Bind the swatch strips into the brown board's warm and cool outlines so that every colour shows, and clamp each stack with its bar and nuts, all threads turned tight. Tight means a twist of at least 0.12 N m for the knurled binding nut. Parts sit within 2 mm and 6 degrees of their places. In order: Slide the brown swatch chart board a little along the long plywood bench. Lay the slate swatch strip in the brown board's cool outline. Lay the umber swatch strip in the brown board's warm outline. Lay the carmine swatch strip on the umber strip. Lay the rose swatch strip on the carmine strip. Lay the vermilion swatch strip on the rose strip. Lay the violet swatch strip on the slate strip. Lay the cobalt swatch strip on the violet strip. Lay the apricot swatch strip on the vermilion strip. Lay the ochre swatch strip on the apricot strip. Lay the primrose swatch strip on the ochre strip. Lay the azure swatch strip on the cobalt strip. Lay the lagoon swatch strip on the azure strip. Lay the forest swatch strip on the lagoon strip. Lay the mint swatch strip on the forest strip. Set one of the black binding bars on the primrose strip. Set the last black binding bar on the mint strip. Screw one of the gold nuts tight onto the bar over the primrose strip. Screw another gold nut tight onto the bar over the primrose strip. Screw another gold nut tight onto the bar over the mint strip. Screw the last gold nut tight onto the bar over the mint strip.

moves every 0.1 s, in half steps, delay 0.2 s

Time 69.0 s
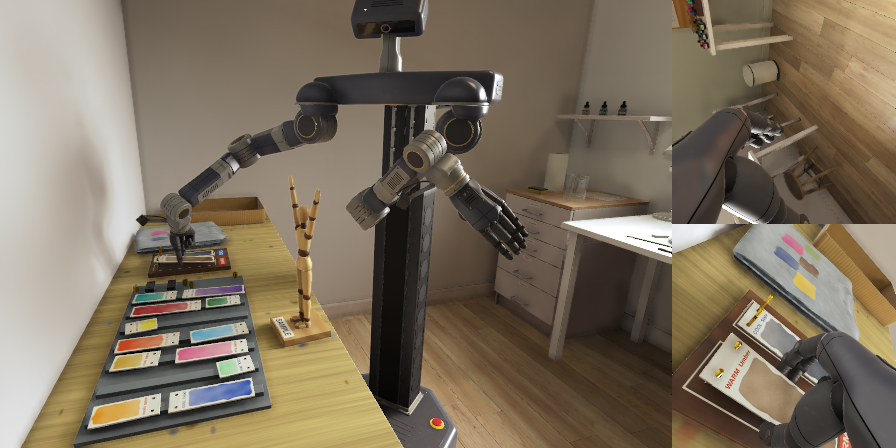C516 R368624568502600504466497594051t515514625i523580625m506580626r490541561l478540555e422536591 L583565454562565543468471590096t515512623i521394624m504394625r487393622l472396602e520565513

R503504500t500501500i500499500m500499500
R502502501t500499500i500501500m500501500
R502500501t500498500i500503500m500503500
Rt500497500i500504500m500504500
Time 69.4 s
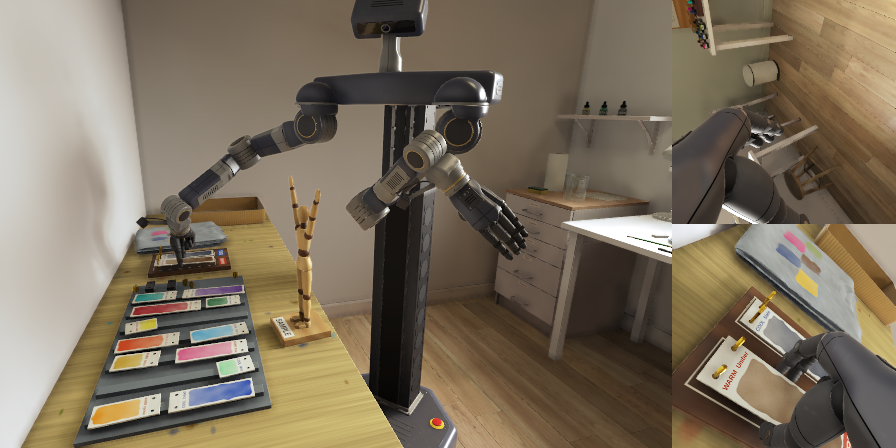C516 R367625568502600504466497594052t515513625i523580625m506580626r490541561l478540555e422537590 L583565454562565543468471590096t515512623i521394624m504394625r487393622l472396602e520565513

Rt500497500
Rm500502500r500500502l500500502
R503494500
R502482501e496486502
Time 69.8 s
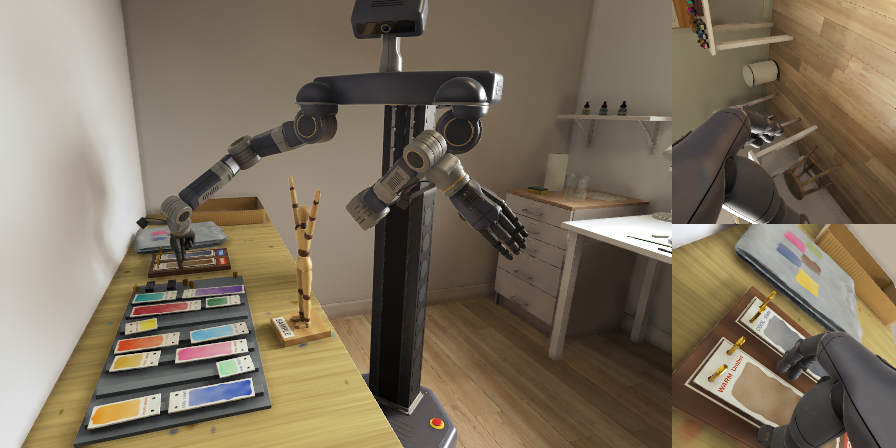C516 R368625568502600504466497594059t515510625i523584625m506584626r490541561l478540556e422537590 L583565454562565543468471590096t515512623i521394624m504394625r487393622l472396602e520565513

R502466501r500499504l501499503
R505454496500498500500t500503500i500498500m500498500r500499502l501499501
R508450486500492500500t500501500i500499500r500499502l501499502
R513462468500468500500t500503500i500498500l500500499e497474510
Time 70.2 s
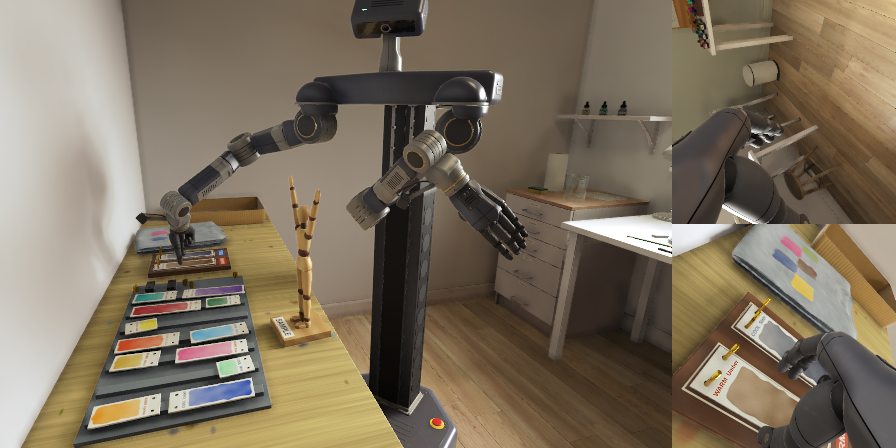C516 R368619568502600504466496594059t515510625i523584625m506584626r491540565l479539559e422533592 L582565454562565543468471590096t515512623i521394624m504394625r487393622l472396602e520565513

R520480448500442500500t500500499i501500500l500500501e501470516
R525492434499422502500e503470517
R528498426499410502500t500499500e506472519
R529500425497404500500e508470520
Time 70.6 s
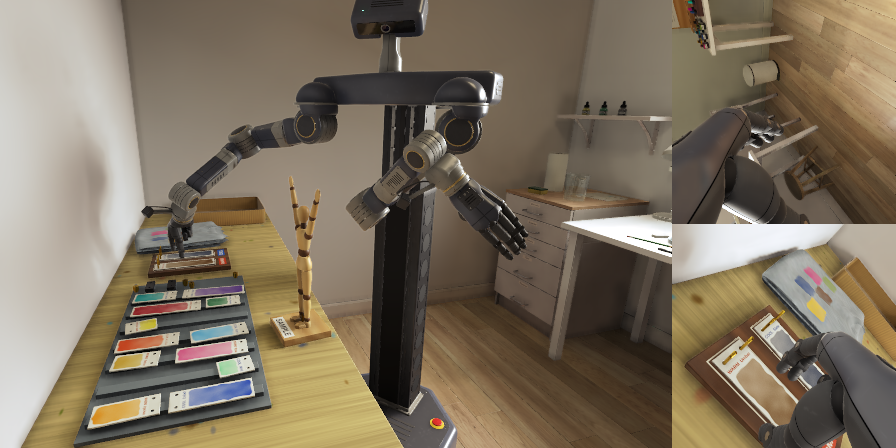C516 R371614557500600505432496573056t515512624i524582625m506582626r491540566l479539559e422526595 L583565454562565543468471590096t515512623i521394624m504394625r487393622l472396602e520565513

R529498425497404500500i499500500e506466516
R530498423498404499500e501464508
R528498422498402499500e499464504
R526498423497402500500e495462497
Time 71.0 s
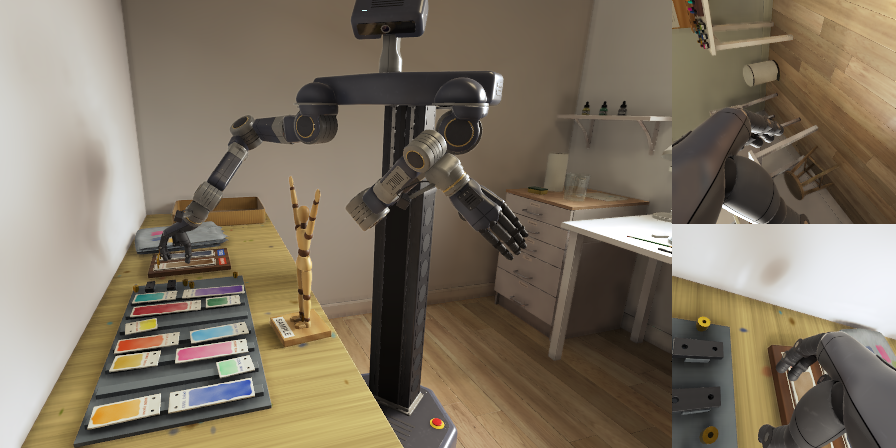C516 R377614538497600503400497500057t515511625i524583625m506582626r491540566l479539560e423519599 L583565454562565543468471590096t515512623i521394624m504394625r487393622l472396602e520565513

R527498424497402500500e485458480
R527498424498402499500e474452457
R524498424498404499500e466450437
R523498423497404500500
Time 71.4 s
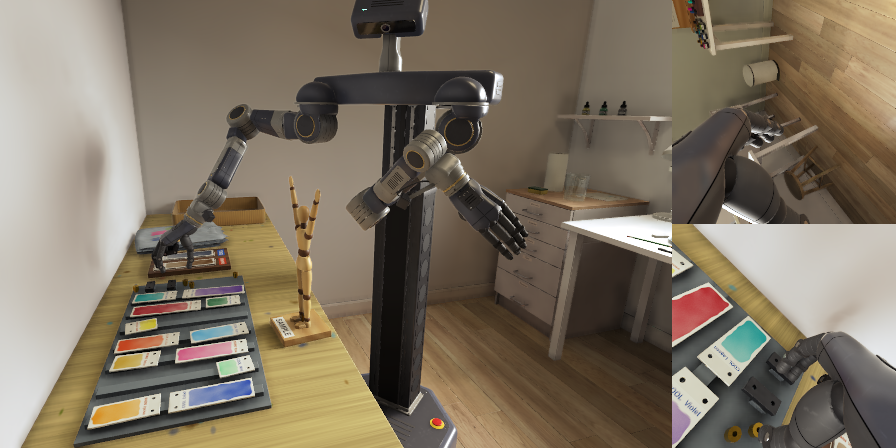C516 R383614521497600499427497432057t515511625i523583625m506582626r491540566l479539560e419510594 L583566454562565543468471590096t515512623i521394624m504394625r487393622l472396602e520565513

R523500423498402499500
R524504421498402499500
R526506423498406499500e474528415
R527516428500422497500e484550437
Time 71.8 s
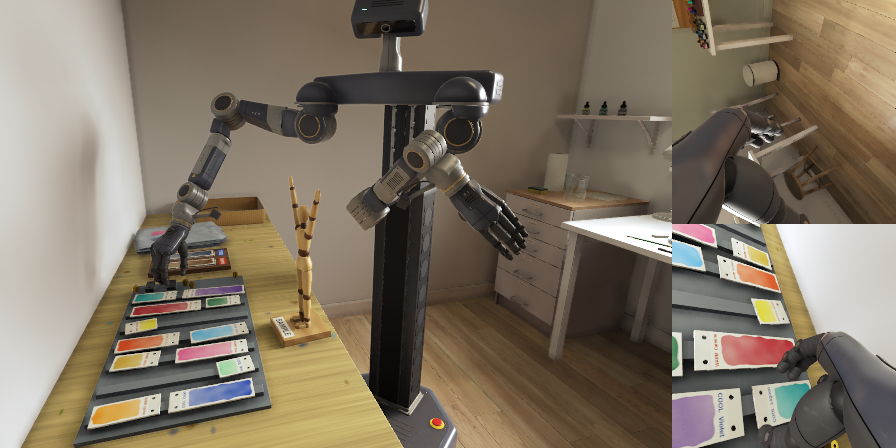C516 R387615505498600497483497401057t515511625i523583625m506582626r491540566l479539560e412504575 L583565454562565543468471590096t515512623i521394624m504394625r487393622l472396602e521565513

R524524439501442498500e487560446
R517530458500468500500e496558468
R511530478e501548491
R506516492
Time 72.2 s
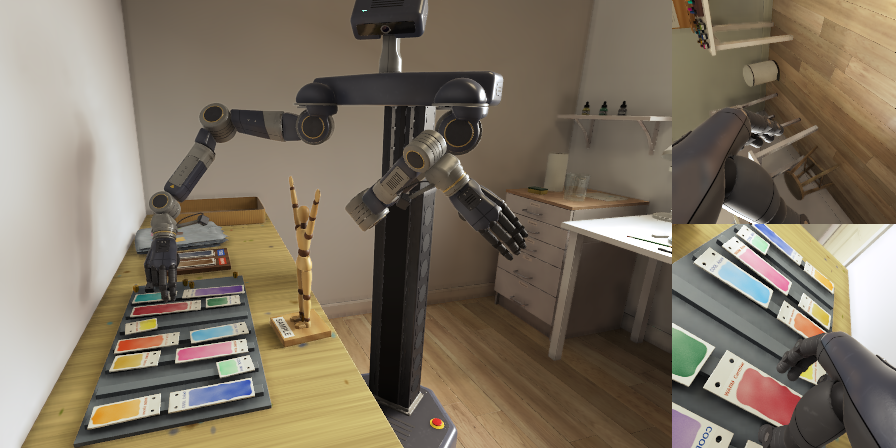C516 R391620492501600497528497404057t515511625i523583625m506582626r491540566l479539560e409515563 L582566454562565543468471590096t515512623i521394624m504394625r487393622l472396602e520566513

hold
hold
hold
R500508500
R498518499
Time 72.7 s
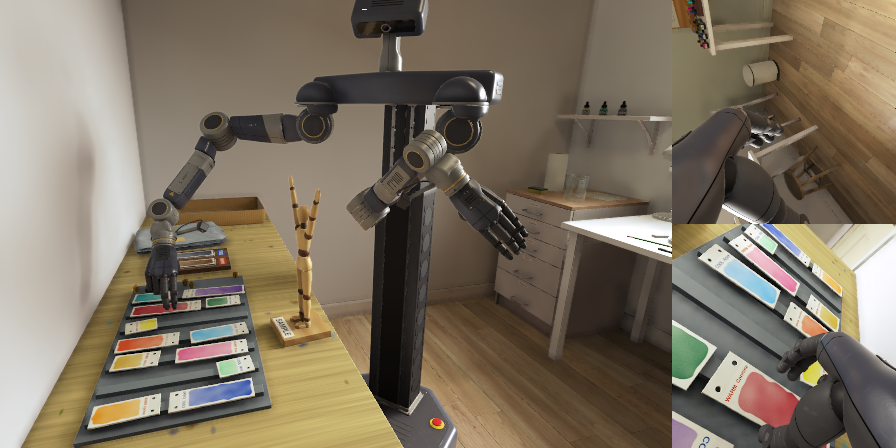C516 R391623491501600497528497404057t515511625i523583625m506582626r491540566l479539560e409518563 L583565454562565543468471590096t515512623i521394624m504394625r487393622l472396602e521565514

R501520498e503530500
R503518500e504532505
R502512501e504522505
R502506501t500504500i500496500m501495500e503512502
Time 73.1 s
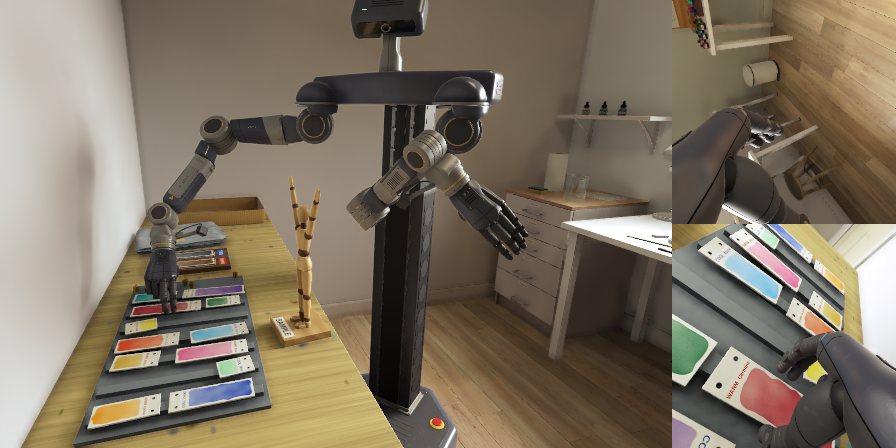C516 R391627491501600497528497404057t515511625i523583625m506582626r491540566l479539560e410524564 L582565454562565543468471590096t515512623i521394624m504394625r487393622l472396602e520565513

Ri500495500e502506501
Rt500504500m500495500
Rt500501500i501500500m500499500
Rt500504500i500499500r500501499l500500498
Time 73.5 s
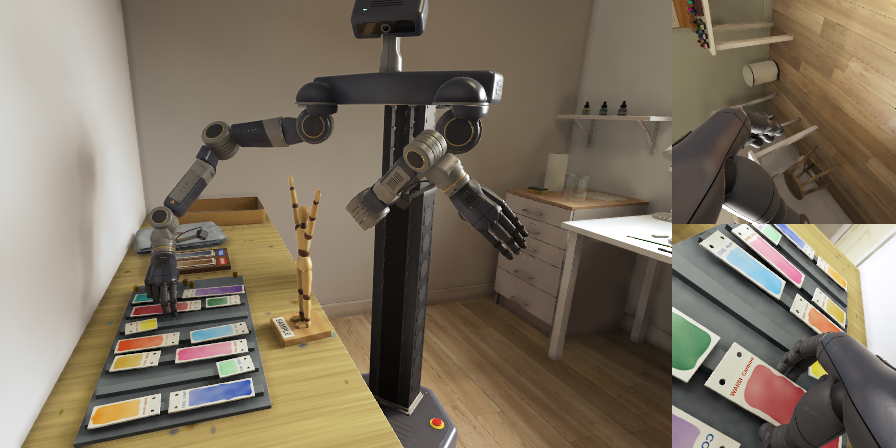C516 R391628491500600497528497404052t515512625i523579626m506579626r491540566l479539560e410525564 L583565454562565543468471590096t515512623i521394624m504394625r487393622l472396602e520565513

Rm500499499r500500498
Rt500505499m500498499r500500497l500500497
Rm500497499
hold
Rr499501498l500501499
R503494500e503504507
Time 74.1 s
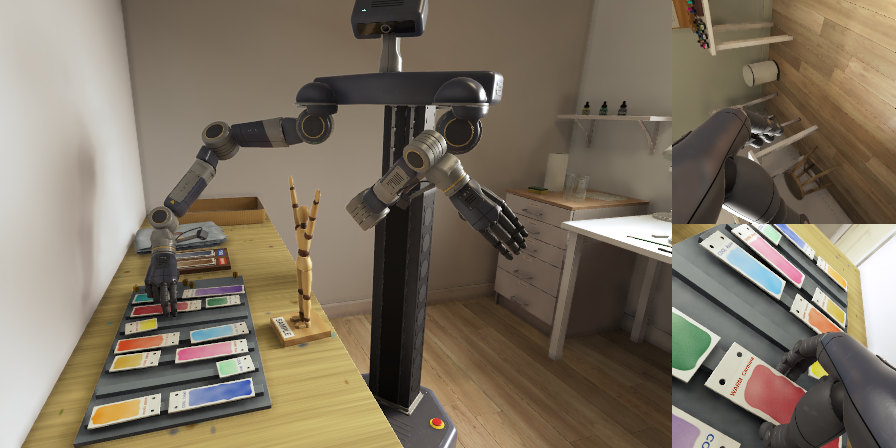C516 R391628491500600497528497404051t515513624i524580626m507579625r491540563l479539557e410525564 L583565454562565543468471590096t515512623i521394624m504394625r487393622l472396602e520565513

R504482501e500500510
R502468504e500484514
R496456512500502500500
R494450523500510500500
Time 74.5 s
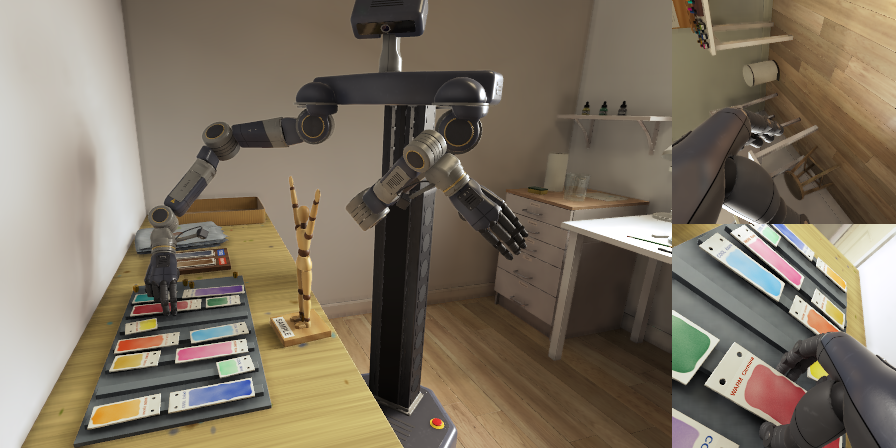C516 R391626491501600497528497404051t515513624i524580626m507579625r490541561l478540556e410524567 L582565454562565543468471590096t515512623i521394624m504394625r487393622l472396602e521565513

R488458541500536500500
R483468554500564500500
R480478567500582500500
R479486571500590500500
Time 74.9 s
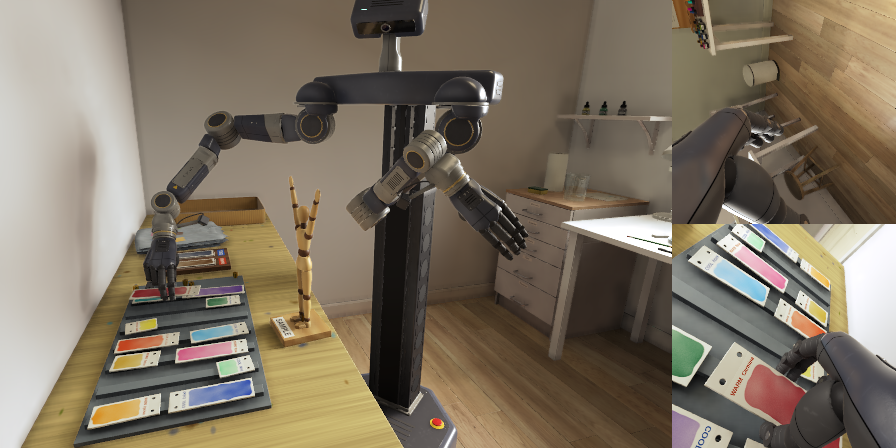C516 R388617497500600497509497400051t515513624i524580626m507579625r490541561l478540556e412513577 L582566454562565543468471590096t515512623i521394624m504394625r487393622l472396602e521565514

R478490573500594500500
R475494573500594500500
R473496572499594502500e505478506
R473496572500594503500e510508527
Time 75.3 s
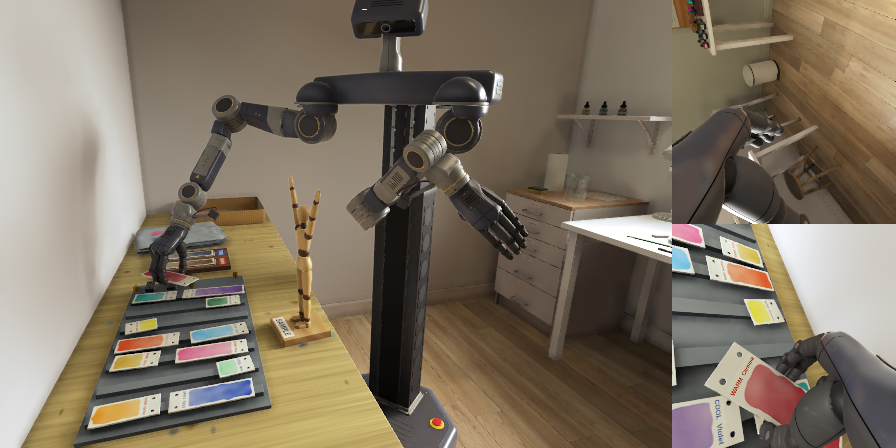C516 R384614513499600497444497417051t515513624i524580626m507579625r490541561l478540556e414502582 L583565454562565543468471590096t515512623i521394624m504394625r487393622l472396602e521565513

R474498575502594501500e517542549
R476500576503594500500e525572562
R477500574501592498500e524576549
R478500573500592500500e512560518
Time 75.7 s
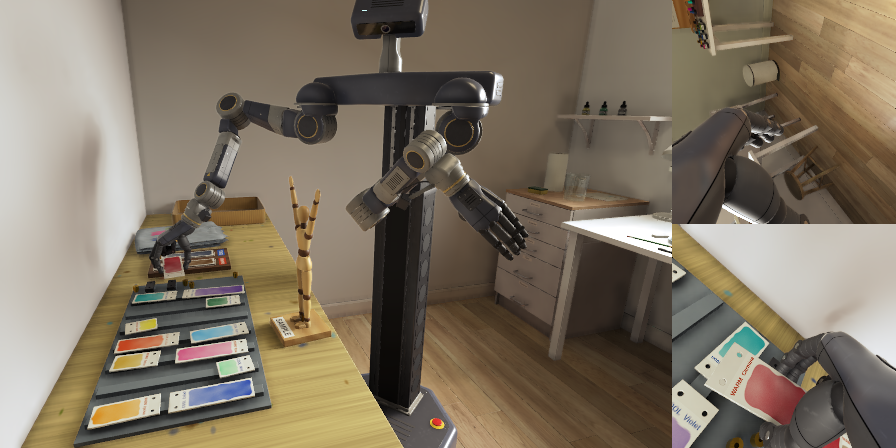C516 R377614531497600499401497484051t515513624i524580626m507579625r490541561l478540556e419510592 L582565454562565543468471590096t515512623i521394624m504394625r487393622l472396602e520565513

R473498572502594501500t501503500i500498500e499540494
R472498571502594501500e493534483
R472498571502594501500e492536480
R473500572500592500500e494534481
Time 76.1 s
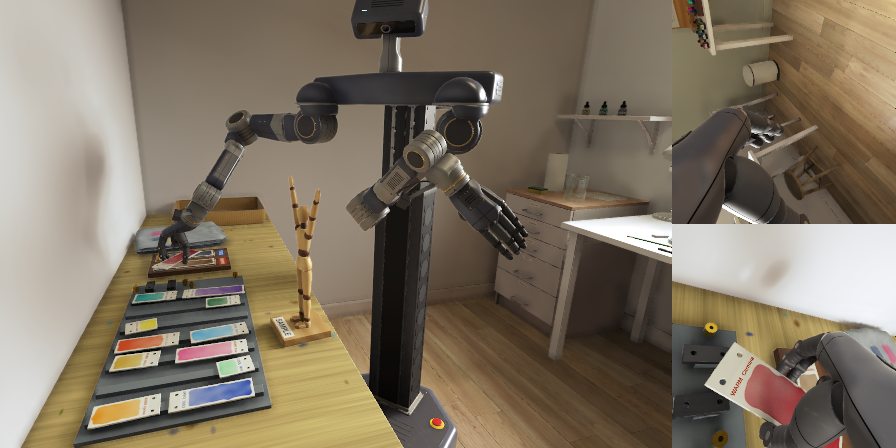C516 R373614546497600501411497545051t515513624i524579626m507579625r490541561l478540556e420519594 L583565454562565543468471590096t515512623i521394624m504394625r487393622l472396602e520565513

R476502569500582500500e494528481
R479504564500568500500
R485510548500540500500
R491512530
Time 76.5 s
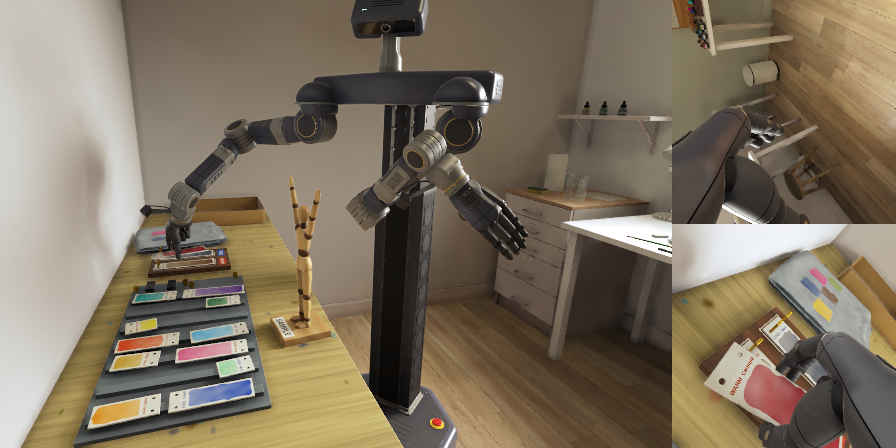C516 R367615563499600502462498592051t516513624i524579626m507579625r490541561l478540556e419526591 L582565454562565543468471590096t515512623i521394624m504394625r487393622l472396602e520565513

R497508515502502501500
hold
hold
hold
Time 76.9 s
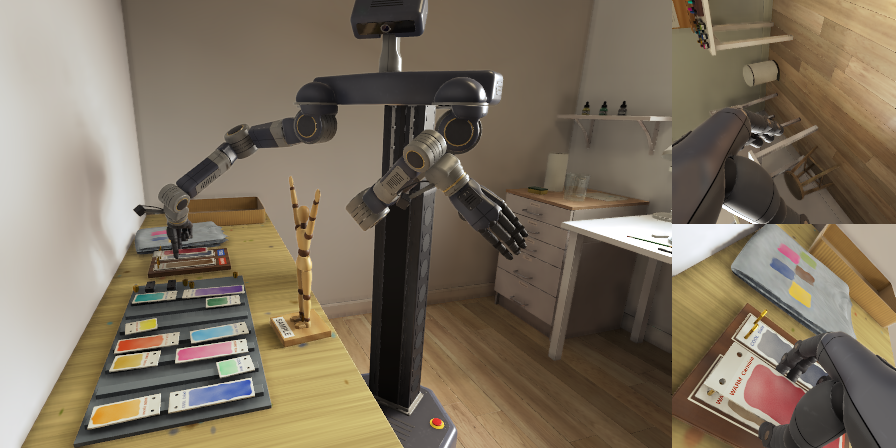C516 R365617567499600502468497595051t516513624i524579626m507579625r490541561l478540556e420528591 L583565454562565543468471590096t515512623i521394624m504394625r487393622l472396602e520565513

R502502501502498501500
R503506502503496500500
R503506502
R503504500
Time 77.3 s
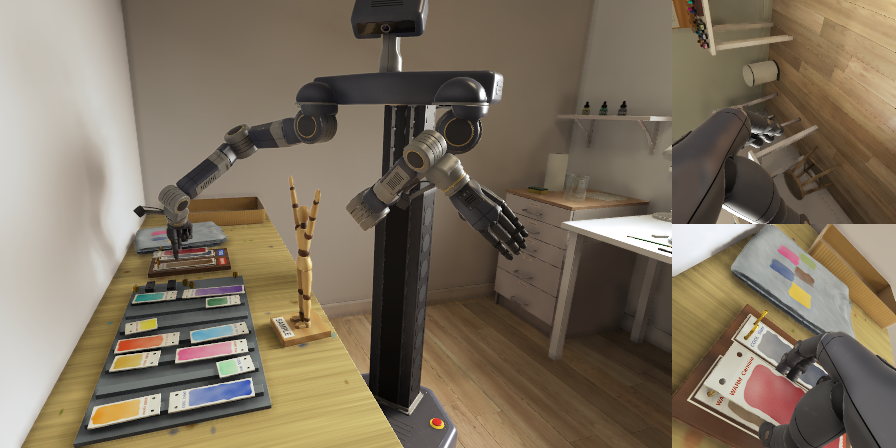C516 R365618568499600504466496594051t516513624i524579626m507579625r490541561l478540556e420528591 L583565454562565543468471590096t515512623i521394624m504394625r487393622l472396602e520565513

R503502500
R503502500
R502502501
R500502503
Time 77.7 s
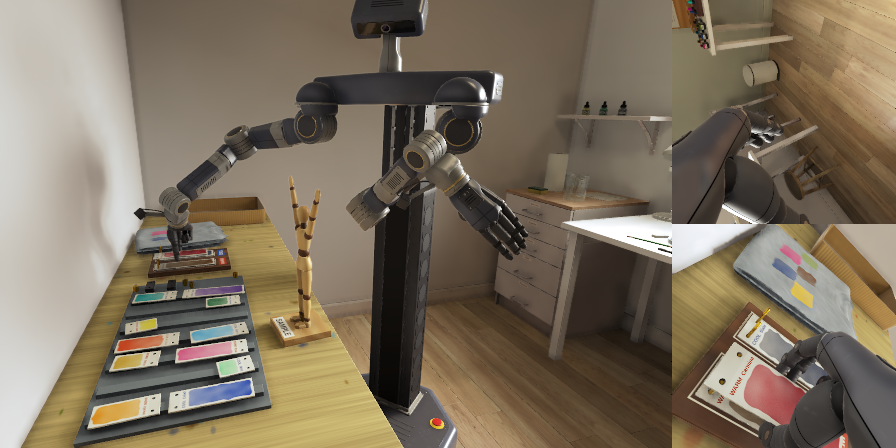C516 R365619567499600504466496594051t516513624i524579626m507579625r490541561l478540556e420529590 L583565454562565543468471590096t515512623i521394624m504394625r487393622l472396602e520565513

R502502501t499504500m500498500
hold
hold
hold
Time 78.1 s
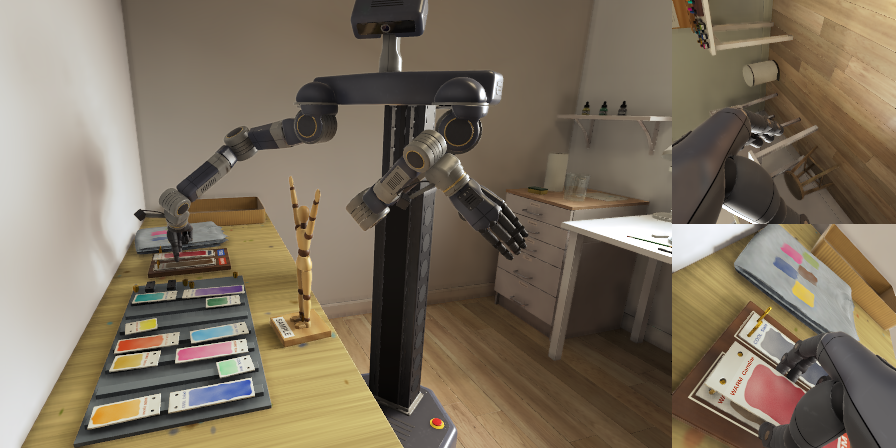C516 R365620567499600504466496594051t515513624i524579626m507579625r490541561l478540556e420529590 L583565454562565543468471590096t515512623i521394624m504394625r487393622l472396602e520565513

R503504500
R504510501
R503510500
R502508501
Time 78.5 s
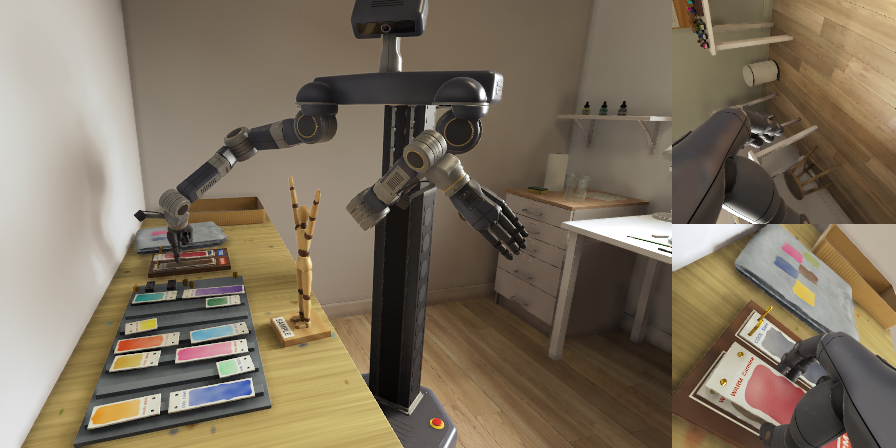C516 R365621567499600504466496594051t515513624i524579626m507579626r490541561l478540556e420530590 L583565454562565543468471590096t515512623i521394624m504394625r487393622l472396602e520565513

R502508501
R503506502
R504506501
R504506501
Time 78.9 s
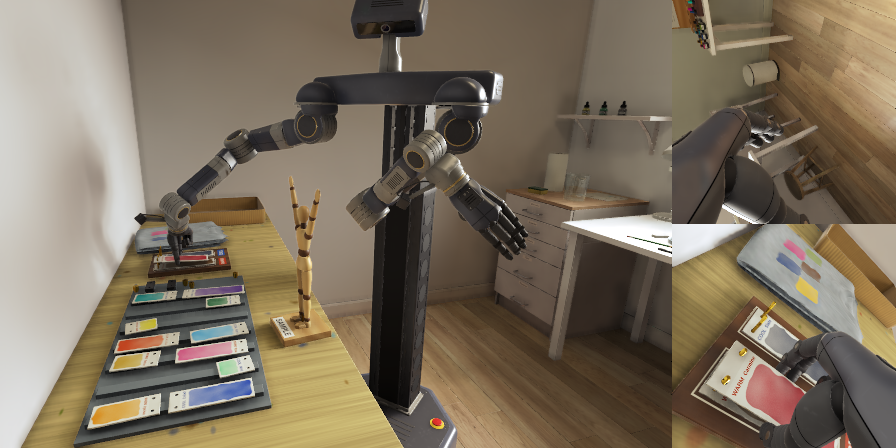C516 R365623568499600504466496594051t515513624i524579626m507579626r490541561l478540556e420532589 L583565454562565543468471590096t515512623i521394624m504394625r487393622l472396602e520565513

R503504500
R502504501t500503500i500499500
R502504501t500501500m500499500
Rt500499500i500501500m500501500
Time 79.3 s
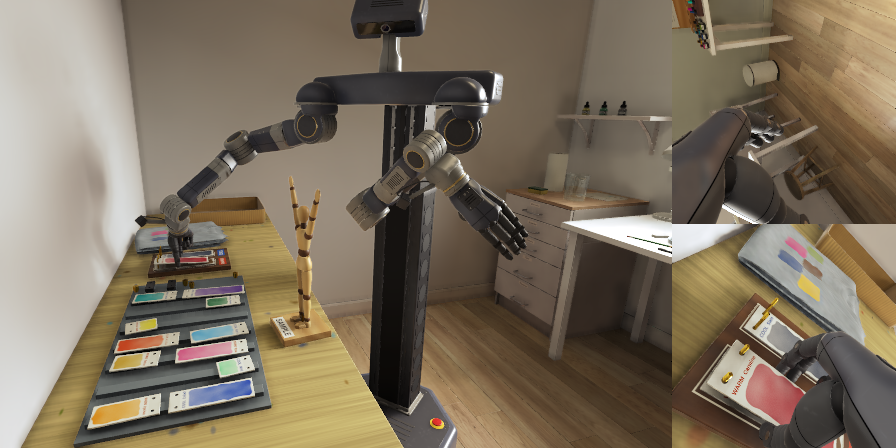C516 R365625567499600504466496594051t515513624i524579626m507579626r490541561l478540556e420533589 L582565454562565543468471590096t515512623i521394624m504394625r487393622l472396602e520565513

R503500500t500498500i500502500m500503500
Rt500497500i500504500m500504500e496496495
Rt500496500i500504500m500504500
Rt500498500r500500502l500500501
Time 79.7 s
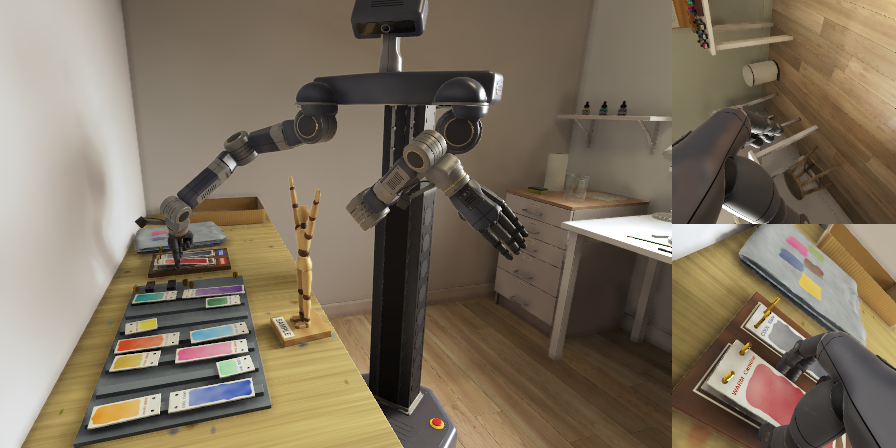C516 R366626567499600504466496594055t515511624i524581626m507582626r490541561l478540556e419533588 L583565454562565543468471590096t515512623i521394624m504394625r487393622l472396602e520565513

Rl501499502
R502494501t500502500i500499500m500499500r500499504l501499504
R502480501t500505500i500498500m500497500r500500502l501499501
R503466500t500501500i500501500m500499500r500500503l500500502
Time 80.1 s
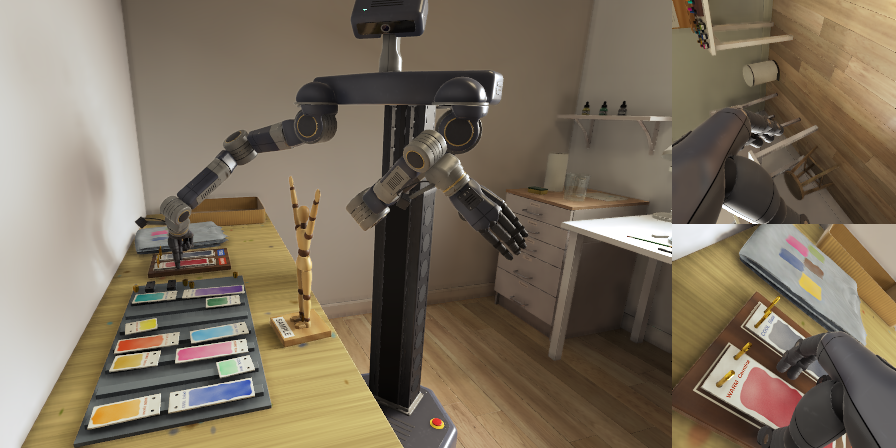C516 R365625567499600504466496594060t515509624i524584626m507584626r490540564l479539558e419532588 L582565454562565543468471590096t515512623i521394624m504394625r487393622l472396602e521565513

R505454496t500501500i500499500r500500501
R511450488502496501500t500499500
R523464467502484501500i500499500e497472505
R537482445500468500500e494478498
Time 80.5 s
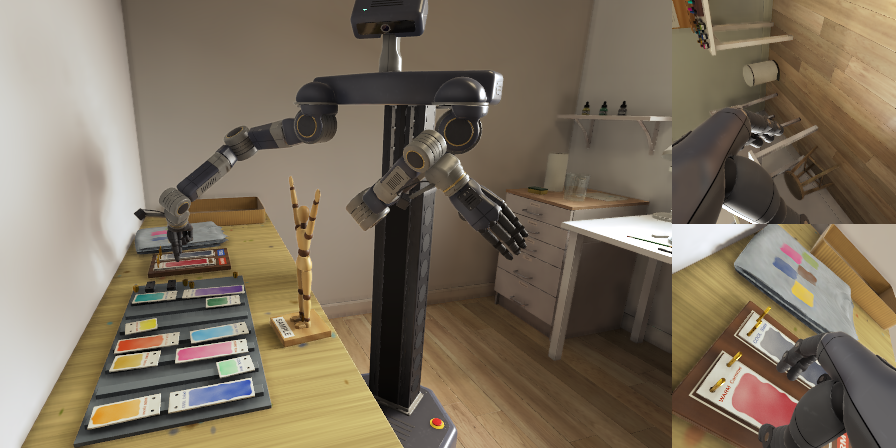C516 R367615565498600504463495593056t515511624i524583626m507583626r490540566l478539560e420528591 L583565454562565543468471590096t515512623i521394624m504394625r487393622l472396602e521565513

R547492423500450500500e493480495
R555496412500434500500
R559498407498426499500
R559498407498426499500e490484486
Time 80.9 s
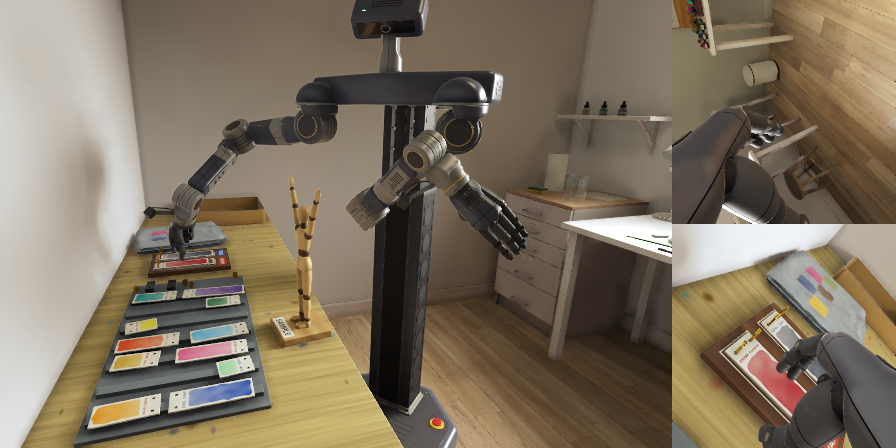C516 R375614550497600504434495575057t515511624i524583626m507583626r490540566l478539560e418523590 L583565454562565543468471590096t515512623i521394624m504394625r487393622l472396602e520565513

R559500407498426499500e487486476
R560500405500426500500e486486475
R560498405500426500500
R560498405498424499500e496512488
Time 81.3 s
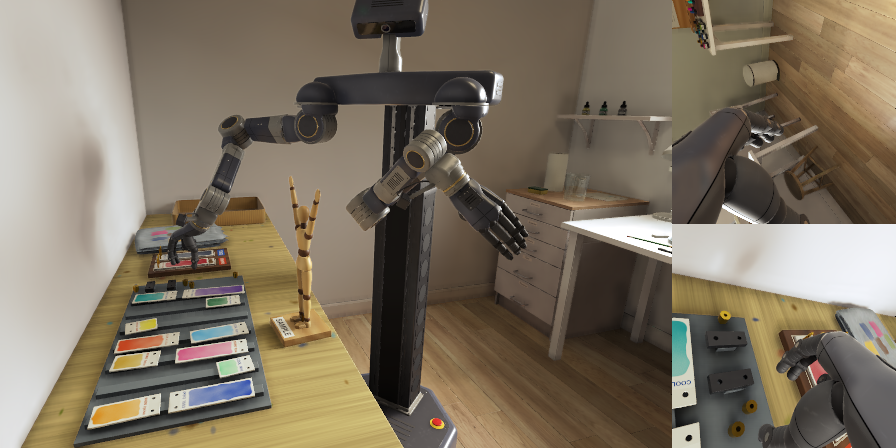C516 R387614529496600502404496527057t515511624i524582626m507583626r490540566l478539560e415520586 L583565454562565543468471590096t515512623i521394624m504394625r487393622l472396602e520565513

R559500407498424499500e496512485
R558502408497426500500e489500470
R559504407498426499500e488500462
R559506407500426500500e490508466
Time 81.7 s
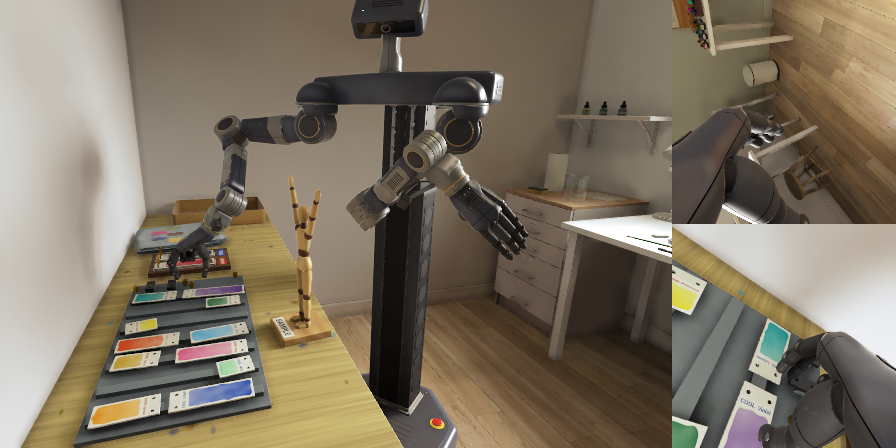C516 R400614508496600499405496470057t515511624i524583626m507583626r490540566l478539560e413521580 L583565454562565543468471590096t515512623i521394624m504394625r487393622l472396602e520565513

R557504406500426500500e486498454
R557506406498426499500e483484434
R557506406498426499500e484474415
R557504406498426499500e488466406
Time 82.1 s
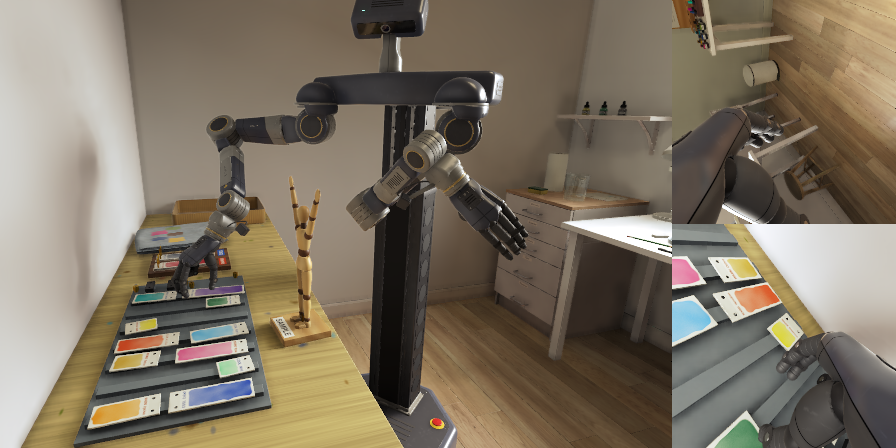C516 R412616487498600498436497423057t515511624i524583626m507583626r490540566l478539560e410520569 L583565454562565543468471590096t515512623i521394624m504394625r487393622l472396602e520566513

R557504406500426500500e497462387
R556504407500426500500e509458374
R556504405498426499500
R554504406498430499500
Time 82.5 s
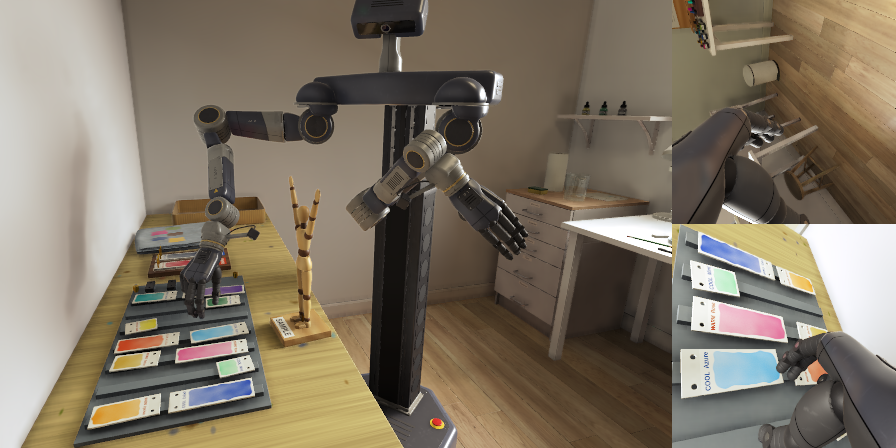C516 R426618463499600497495497400057t515511624i524582626m507583626r490540566l478539560e409511544 L583565454562565543468471590096t515512623i521394624m504394625r487393622l472396602e520565513

R552506417500446500500
R547512430500466500500
R532518454498484499500
R516520477
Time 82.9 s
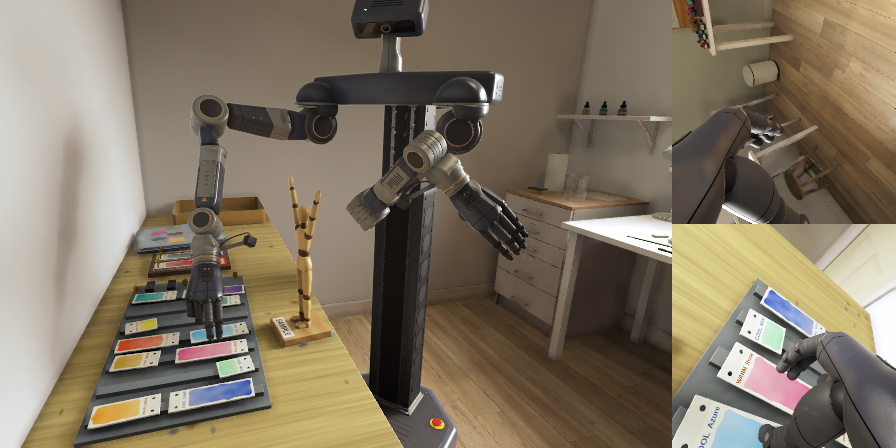C516 R435620447500600498529498404057t515511624i524583626m507583626r490540566l478539560e417508519 L583566454562565543468471590096t515512623i521394624m504394625r487393622l472396602e521565514

R505512493
R503502500
hold
hold
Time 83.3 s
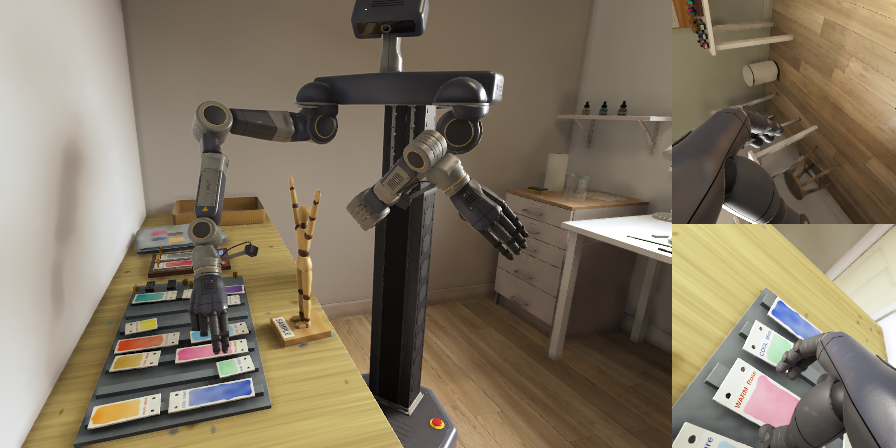C516 R437623444501600497531497405057t515511624i524582626m507583626r490540566l478539560e419511516 L583565454562565543468471590096t515512623i521394624m504394625r487393622l472396602e521565514

R500508500
R500518500
R500520500
R500518500
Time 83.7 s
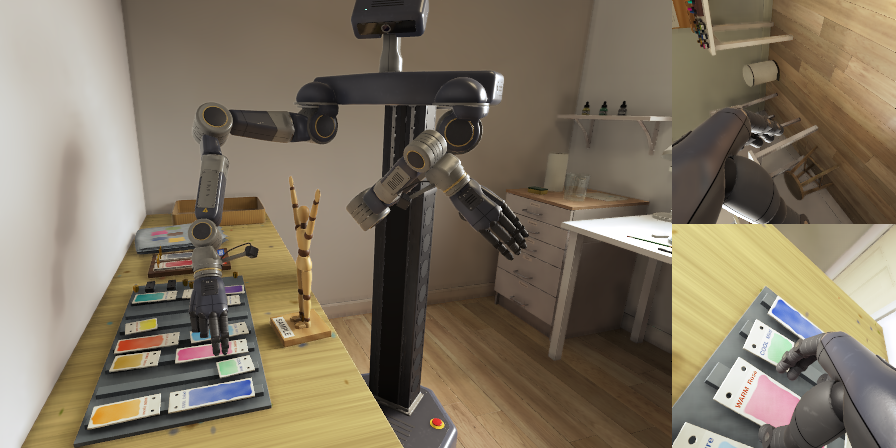C516 R437625444501600497531497405057t515511624i524582626m507583626r490540566l478539560e419513516 L583565454562565543468471590096t515512623i521394624m504394625r487393622l472396602e521565513

R502514501
Rt500504500i500496500m500495500
R502502501t500505500i500495500
Ri500495500m500494500
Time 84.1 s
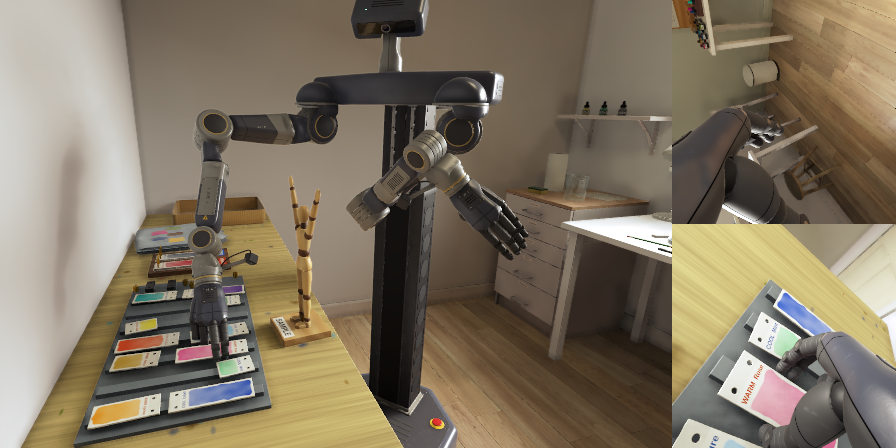C516 R436628443501600497531497405056t515512624i524582626m507582626r490540566l478539560e419517516 L583565454562565543468471590096t515512623i521394624m504394625r487393622l472396602e521565513

Rt500501500i500499500m500499500
Rt500504499m500498499r500500498l501500498
Rt500504500r500500497
Rt501505500i500498500l501500497
Rr500501498
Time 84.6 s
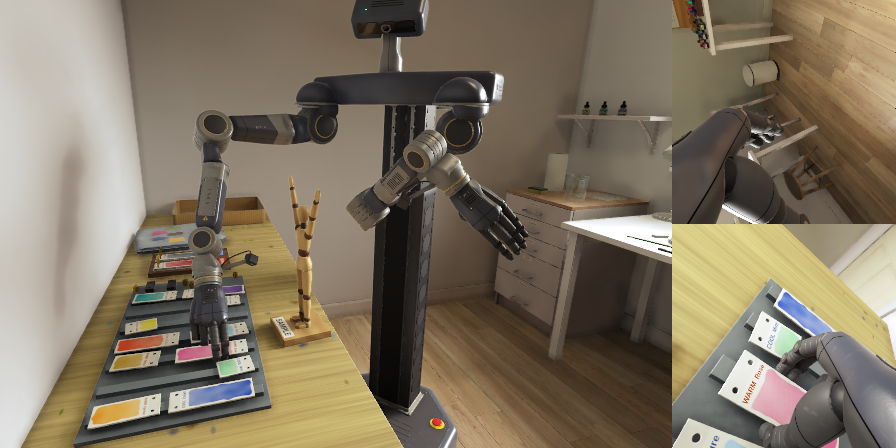C516 R436628443501600497531497405051t515513624i524580626m507579625r490540564l479539558e419517516 L583565454562565543468471590096t515512623i521394624m504394625r487393622l472396602e521565513

hold
R503498500
R503494500t500504500r500500499l500501499
R502482501
R499468504
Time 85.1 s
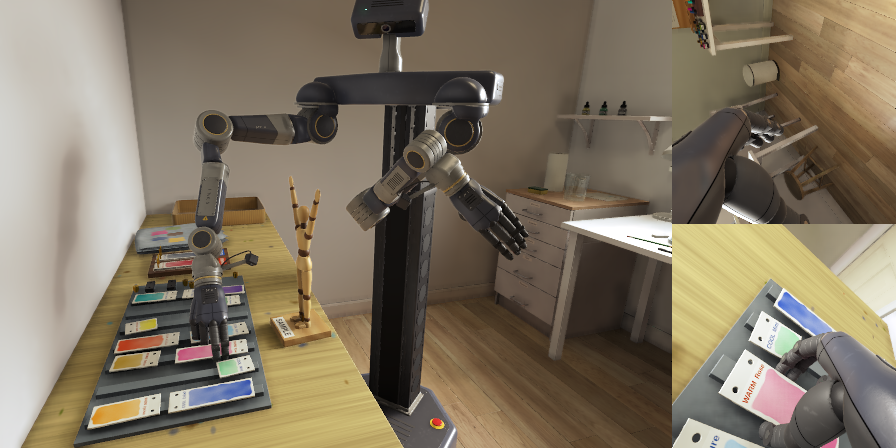C516 R436628443501600497531497405051t515513625i524580626m507579625r490541562l479539557e419517516 L583565454562565543468471590096t515512623i521394624m504394625r487393622l472396602e521565513

R492460519500502500500
R482460536500508500500
R466468559500530500500
R452480578500554500500
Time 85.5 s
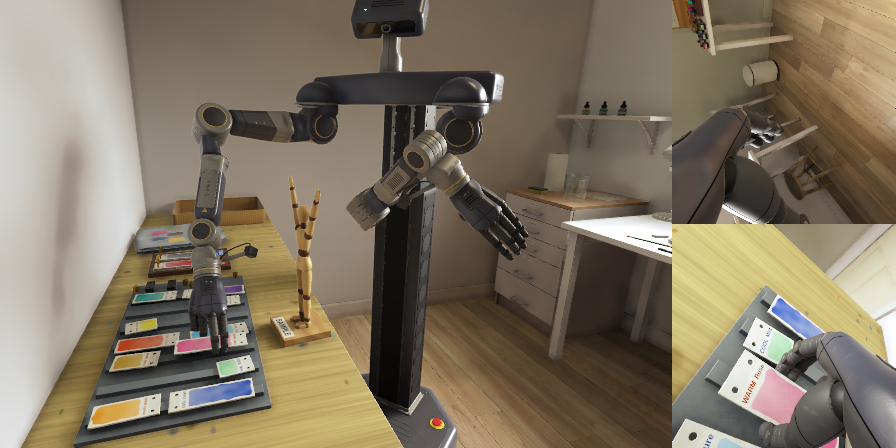C516 R435621446501600497529497404051t515513625i524580626m507579625r490541562l479540556e417509520 L583566454562565543468471590096t515512623i521394624m504394625r487393622l472396602e521565514

R444490593500568500500e460518619
R443492597500574500500e471530627
R442492596500578500500e485538622
R441492598502578501500
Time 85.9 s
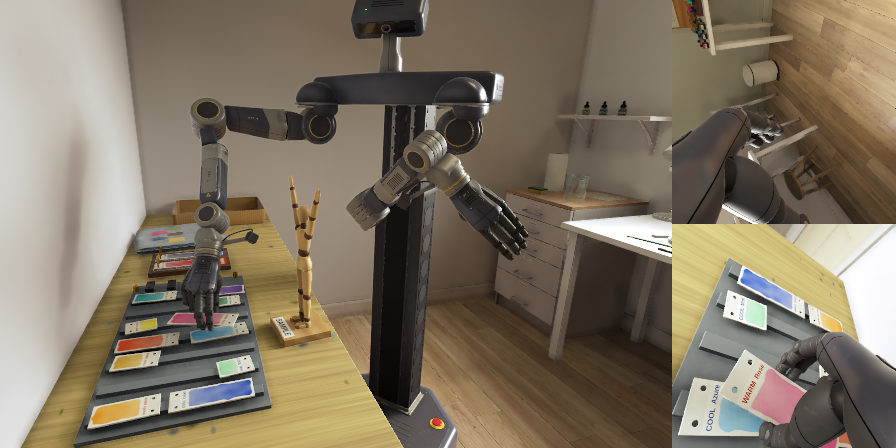C516 R424618464500600496488496401051t515513625i524580626m507579625r490541562l479540556e409512546 L583565454562565543468471590096t515512623i521394624m504394625r487393622l472396602e520565513

R442492596502578501500
R442492596502578501500e511528584
R441494598502578501500e513518568
R441494598502578501500e516518558
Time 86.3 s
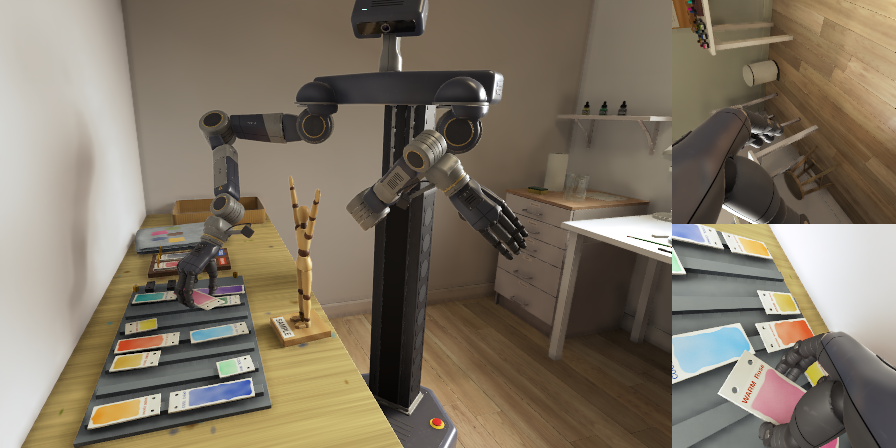C516 R410616488498600497429497430051t515513625i524580626m507579625r490541562l479540556e410520569 L583565454562565543468471590096t515512623i521394624m504394625r487393622l472396602e521565514

R441494598502578501500e516516553
R441494598500578500500e518516544
R441496598502578501500e515512538
R441496598502578501500e515514530
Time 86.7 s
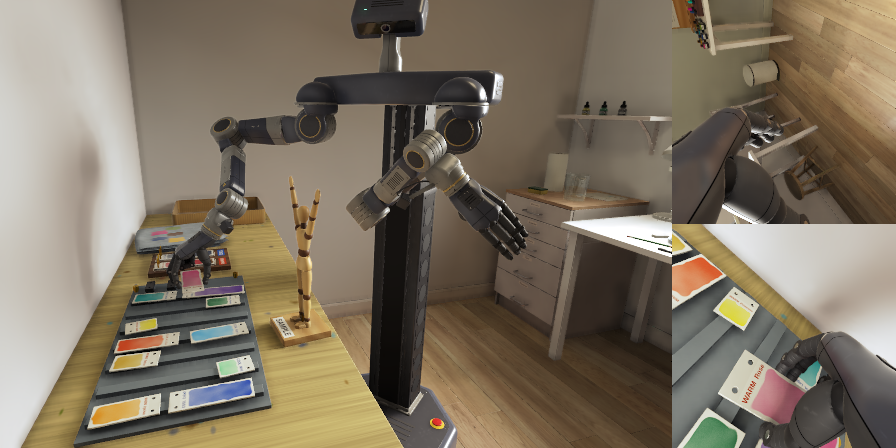C516 R398614507497600498403497475051t515513625i524580626m507579625r490541562l479540556e414523582 L583565454562565543468471590096t515512623i521394624m504394625r487393622l472396602e520565513

R441498598503578500500e515516528
R439498596501578498500e514516522
R440498595500578500500e511516515
R442498596502578501500e509516511
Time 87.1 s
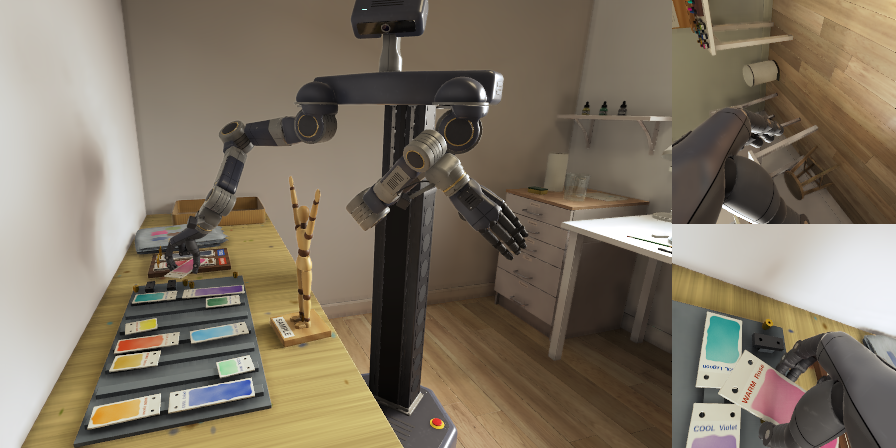C516 R385614529497600501406497534051t515513625i524580626m507579625r490541562l479540556e418527589 L583566454562565543468471590096t515512623i521394624m504394625r487393622l472396602e521565513

R441498598502576501500e507516505
R442498596502574501500e504516501
R447502588500562500500e502514497
R453504577500546500500e501512496
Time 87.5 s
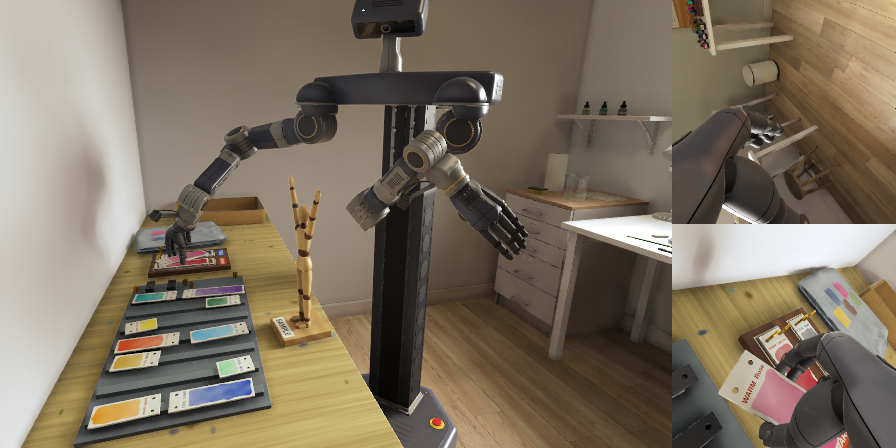C516 R372614550498600502441497581051t515513625i524580626m507579625r490541562l479540556e420530591 L582565454562565543468471590096t515512623i521394624m504394625r487393622l472396602e520565513

R466508555502526501500e501508496
R482512532
R495508514
R499502504
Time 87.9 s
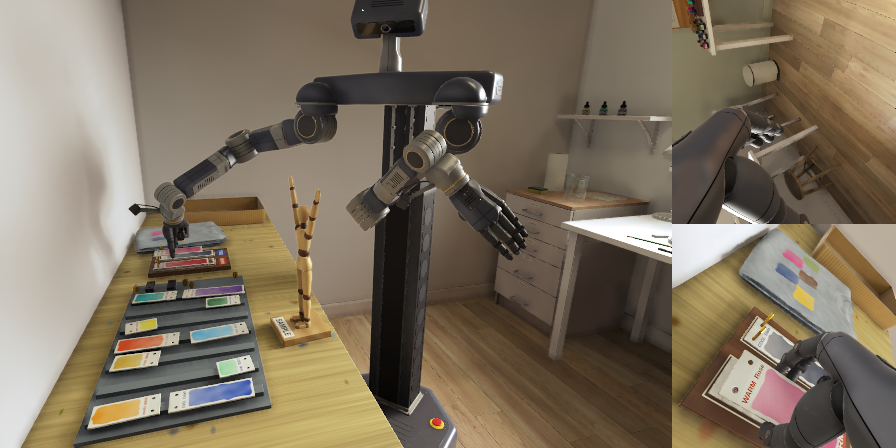C516 R362617566499600502467498595051t515513625i524580626m507579625r490541562l479540556e420532590 L582565454562565543468471590096t515512623i521394624m504394625r487393622l472396602e520565513

hold
hold
hold
hold
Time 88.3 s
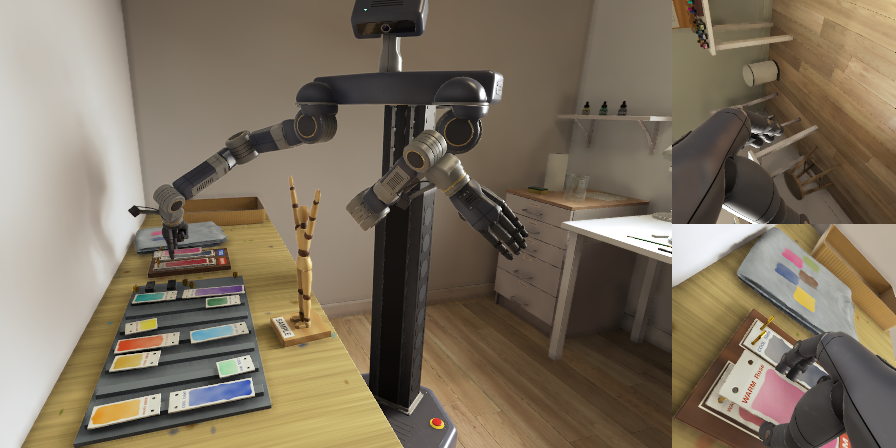C516 R362617566499600503467497594051t515513625i524580626m507579625r490541562l479540556e420532590 L582565454562565543468471590096t515512623i521394624m504394625r487393622l472396602e521565513

R503500500
R502504501
R502506501
R503504500
R503502500
R503502500
